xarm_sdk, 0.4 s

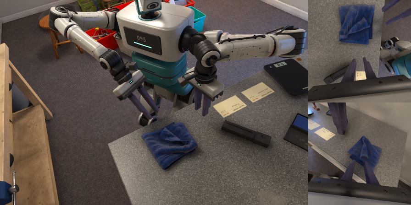R 374 197 92, 4 66 -75, 100 -3 3, 34. L 272 361 107, 0 0 -100, -33 -95 0, 28. Camera 743 556 741, -48 -44 -75, -57 81 -11
right.set_servo_cartesian([373.7, 197.1, 92.2, 178.1, -41.1, 89.6])
right.set_gripper_position(226)
left.set_servo_cartesian([272.0, 361.2, 106.7, -179.8, 0.0, -19.0])
left.set_gripper_position(186)

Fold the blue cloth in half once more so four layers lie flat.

right.set_servo_cartesian([374.3, 218.7, 66.6, 179.7, -42.0, 88.2])
left.set_servo_cartesian([301.7, 328.0, 82.4, -180.1, -0.2, -27.2])
